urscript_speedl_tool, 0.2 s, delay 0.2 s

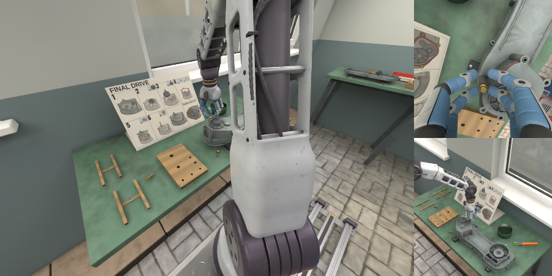R 24 365 619, 8 100 4, 90 -5 -44, 17, tips 18 -16 146, 18 16 147, -18 17 147, -18 -17 147. Base. Head -39 40. Camera 490, 0 64 77, 100 0 0

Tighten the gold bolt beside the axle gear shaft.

speedl(in_tool([-0.009, -0.031, -0.002, 0.20, -0.02, -1.96]), a=5)
rq_move(220)
set_thumb([0.000, 0.000, 0.000])
set_index([0.000, 0.000, 0.000])
set_middle([0.000, 0.000, 0.000])
set_ring([0.000, 0.000, 0.000])
set_base([0.000, 0.000, 0.00])
set_head([0.00, 0.00])
